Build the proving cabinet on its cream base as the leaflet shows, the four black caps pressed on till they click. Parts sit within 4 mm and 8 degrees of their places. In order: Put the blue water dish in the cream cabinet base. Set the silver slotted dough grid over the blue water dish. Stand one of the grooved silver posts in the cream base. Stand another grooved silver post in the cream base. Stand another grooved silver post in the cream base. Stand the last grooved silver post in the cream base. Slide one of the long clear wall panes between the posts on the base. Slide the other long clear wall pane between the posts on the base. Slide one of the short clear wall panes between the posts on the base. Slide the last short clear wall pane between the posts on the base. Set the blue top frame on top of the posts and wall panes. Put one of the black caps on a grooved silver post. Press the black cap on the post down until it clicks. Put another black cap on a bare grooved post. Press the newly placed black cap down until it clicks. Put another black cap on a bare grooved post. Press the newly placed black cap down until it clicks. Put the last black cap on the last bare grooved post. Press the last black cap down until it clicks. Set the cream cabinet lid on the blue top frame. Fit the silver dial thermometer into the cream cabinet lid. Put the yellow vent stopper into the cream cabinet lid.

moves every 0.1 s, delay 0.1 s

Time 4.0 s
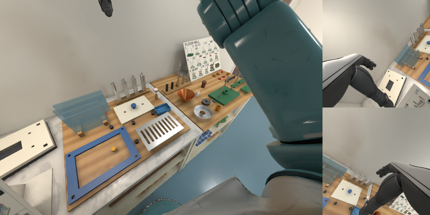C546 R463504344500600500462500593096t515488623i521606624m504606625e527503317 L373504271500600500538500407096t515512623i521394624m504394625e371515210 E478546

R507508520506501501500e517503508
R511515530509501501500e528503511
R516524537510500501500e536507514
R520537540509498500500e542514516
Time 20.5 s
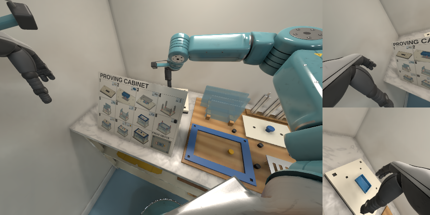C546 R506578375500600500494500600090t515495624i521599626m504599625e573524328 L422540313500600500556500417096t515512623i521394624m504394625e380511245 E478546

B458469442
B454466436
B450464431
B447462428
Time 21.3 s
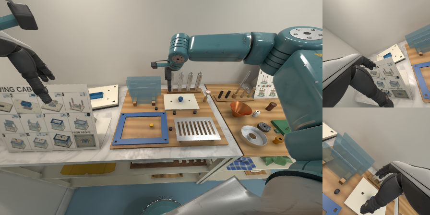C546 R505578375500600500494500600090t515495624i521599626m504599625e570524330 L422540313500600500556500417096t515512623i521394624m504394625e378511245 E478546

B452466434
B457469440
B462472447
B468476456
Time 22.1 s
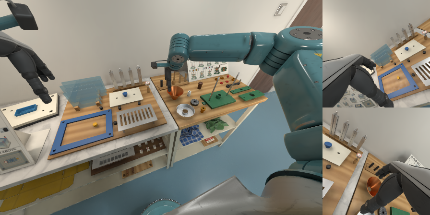C546 R505578375499600500493500600090t515495624i521599626m504599625e575524327 L422540313500600500556500417096t515512623i521394624m504394625e381511246 E478546

hold
hold
hold
hold
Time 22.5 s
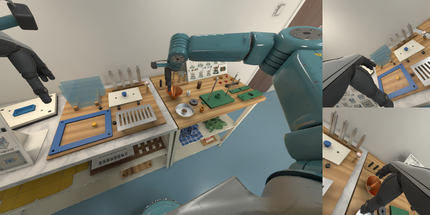C546 R505578375500600500494500600090t515495624i521599626m504599625e577524326 L422540313500600500556500417096t515512623i521394624m504394625e382511247 E478546

hold
hold
L500501501
L504505503499498497500
L511513508497493492500e507499510
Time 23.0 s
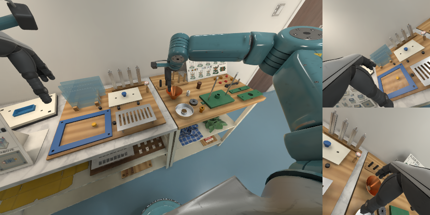C546 R505578375500600500494500600090t515495624i521599626m504599625e577524326 L422540313500600500556500417096t515512623i521394624m504394625e382512247 E478546

L518523515494487487500e512496515
L524533521492481484500e518498523
L528541524491474481500e523498527
L529546526490467481500e527499529
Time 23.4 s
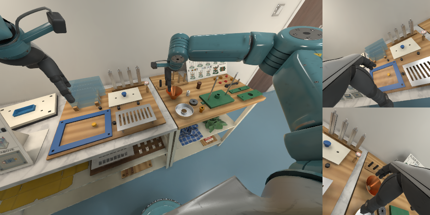C546 R505578375500600500494500600090t515495624i521599626m504599625e577524326 L430549319517598494569483429096t515512623i521394624m504394625e387511253 E478546

L527547527491461483500e531500530
L523546528493457486500e533502529
L518543527495457489500e533503526
L512537525498459492500e531503522
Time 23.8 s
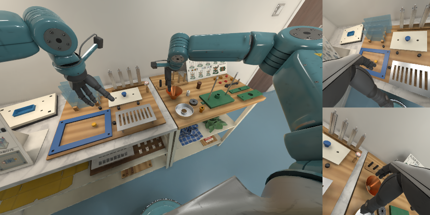C546 R505578375500600500494500600090t515495624i521599626m504599625e577524326 L442569331544590499587457478096t515512623i521394624m504394625e400511266 E478546

L507529522500464495500e526504517
L504521518501472498500e521504512
L502513513501481499500e515503508
L500506507501490500500e509499504
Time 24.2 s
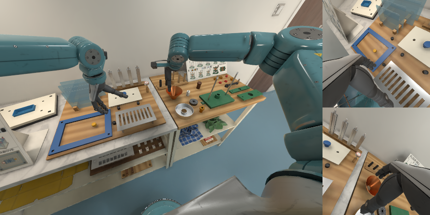C546 R505578375500600500494500600090t515495624i521599626m504599625e577524326 L446582341547586522582449524096t515512623i521394624m504394625e411513274 E478546

Le503497500
hold
hold
hold
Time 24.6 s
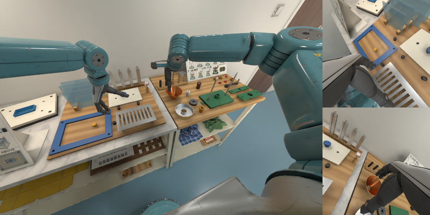C546 R505578376500600500494500600090t515495624i521599626m504599625e576524327 L446584343545585527580449531096t515512623i521394624m504394625e413513276 E478546

hold
hold
L500499499
hold
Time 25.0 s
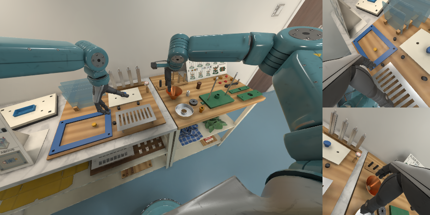C546 R505578376500600500494500600090t515495624i521599626m504599625e577524326 L446584343544586527580449531096t515512623i521394624m504394625e413513275 E478546

hold
hold
R495508495499498503500 L500509501
R490517490498495507500 L500519501
R485527484497493511500 L500524501
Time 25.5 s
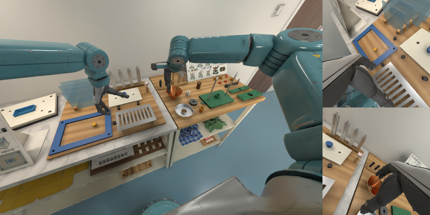C546 R504581374497600499491501600090t515495624i521599626m504599625e577525326 L446586343545586526580449531096t515512623i521394624m504394625e413514276 E478546

R482532481497492513500 L500522501
R480535479497491514500 L500516500
R480534480497490514500 L500508500
R483530482497491513500 L500505500
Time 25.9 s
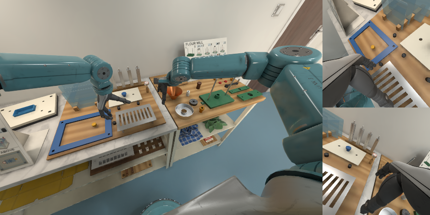C546 R495594366479598493479503598090t515495624i521599626m504599625e581533326 L446594343544586526580449531096t515512623i521394624m504394625e413519277 E478546

R486524485497493511500e504515499 L500504500
R490518489498496508500 L500504500
R493513493499497505500 L500504500501499499500
R497506496499498503500
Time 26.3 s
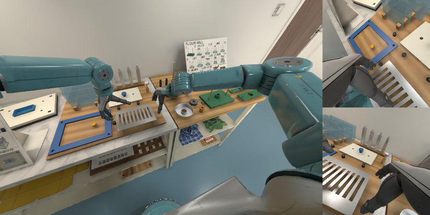C546 R490603360467593487470502595090t515495624i521599626m504599625e583540326 L446595343545585527580449531096t515512623i521394624m504394625e413519277 E478546

L500501500500500500500
R500500500
hold
hold
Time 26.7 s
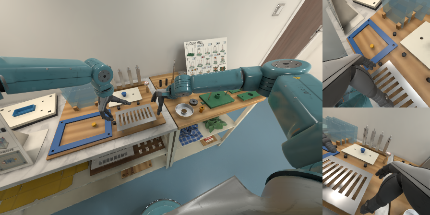C546 R489604359465593486468503595090t515495624i521599626m504599625e583541325 L446596343545585527580448531096t515512623i521394624m504394625e413520277 E478546

hold
hold
R499500501
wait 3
R501505499 L500504499
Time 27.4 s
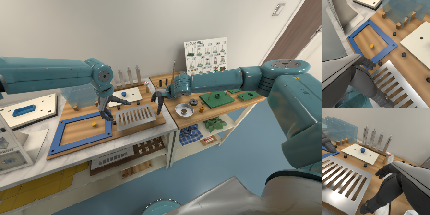C546 R489604359465593486468503595090t515495624i521599626m504599625e583541326 L446596343545585527580448531096t515512623i521394624m504394625e413520277 E478546

R501510499501500500500 L500509499
R501515499 L500515499
R500518499 L500519500e499514503
R500518500 L500519500e498516503
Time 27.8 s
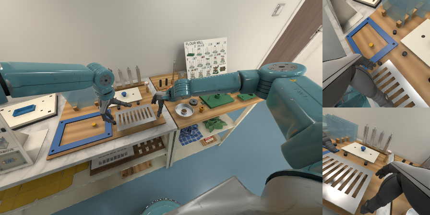C546 R489609359465593487468502595090t515495624i521599626m504599625e583544326 L446600343545585527580448531096t515512623i521394624m504394625e413522278 E478546

R500516500 L499515500
R499511500 L501510500
R497506499 L503506501
R495502498 L506503502
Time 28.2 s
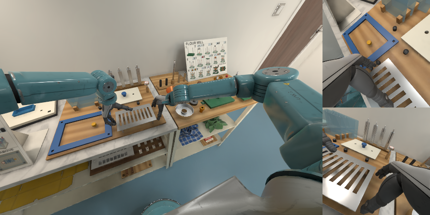C546 R489614359465593487468502595090t515495624i521599626m504599625e582547326 L446606343545585527580448531096t515512623i521394624m504394625e412526278 E478546

R493501497 L508501503
R493500497 L508500503
R494500498 L506500502
hold
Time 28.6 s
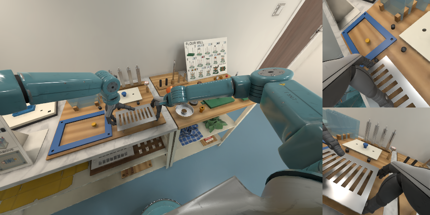C546 R486615358465593487469502595089t514495624i520599625m504599625e580548326 L449606344545585527580448531096t515512623i521393624m504394625e415528280 E478546

Ri501500500 L502500501500500500500
Rt502499500 Li500504502
Rt503499500i502500500
Li500505502
R497499498t503500500 L503500500i500506502
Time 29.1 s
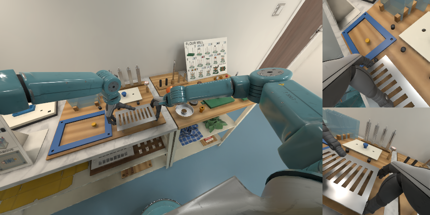C546 R486615358465593487469502595090t514494624i520599625m504599625e579548326 L449606344544586527580449532096t515512623i521391623m504394625e415528280 E478546

R496498498t503500500 L504499501500501499500
R496495498500500499500i502500500 L504497501i499507503
R496491498t504500500e497492502 L504493500i499508503
R496488497500499500500e498491501 L504489500501500499500i499510504
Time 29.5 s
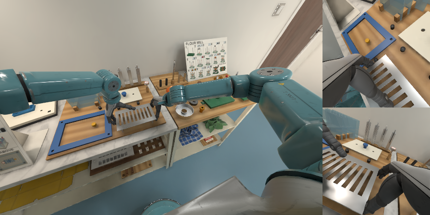C546 R486613358466593487470502595090t514494624i521599625m504599625e579548326 L449606344544586527580449532096t515512623i521389622m504394625e415528280 E478546

R496487497e499491501 L504488500i499511504
R497491498t505499500 L504491501i499512504
R497496498
Rt506499500 Li500513504
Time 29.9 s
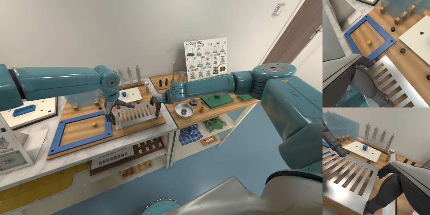C546 R486610358466593487469502595090t514495624i521599625m504599625e579545327 L449602344544585527580449532096t515512623i521391623m504394625e415525279 E478546

R496498498i503500500 Li500513504
Li500513504
Li499513504
R495495498 L504496500
R493483498 L503484500i499514504
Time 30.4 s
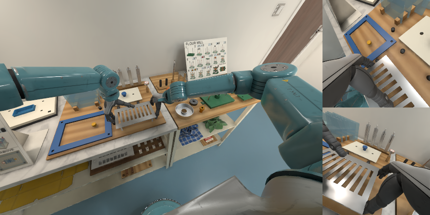C546 R486610358466593487469502595090t514494624i521599625m504599625e579544327 L449602344544585527580449532096t515512623i521392623m504394625e415525279 E478546

R490470497500497501500t506500501 L500471498500499499500i499514504
R484460497500495501500 L494460496501497498500i499515504
R479455497500495500500e493488503 L490456494501496498500e490474488
R476452496500494500500t507500500e484473504 L488454494500496499500
